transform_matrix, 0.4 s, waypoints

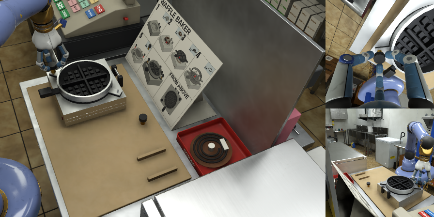R 393 368 129, 0 0 -100, 13 -99 0, 31, tips 0 -24 145, 20 12 145, -20 11 145. Base. Camera 256 -578 938, 37 56 -74, 88 -46 8
matrix: 0.992 0.125 0.002 0.393 0.125 -0.992 -0.004 0.368 0.002 0.004 -1.000 0.129; gripper: 0.031; thumb: 0.000 -0.024 0.145; index: 0.020 0.012 0.145; middle: -0.020 0.011 0.145
base: 0.000 0.000 0.000

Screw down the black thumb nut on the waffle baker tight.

matrix: 0.486 0.874 -0.002 0.393 0.874 -0.486 -0.001 0.368 -0.002 -0.001 -1.000 0.129; gripper: 0.036; thumb: 0.000 -0.026 0.146; index: 0.023 0.013 0.146; middle: -0.023 0.013 0.146
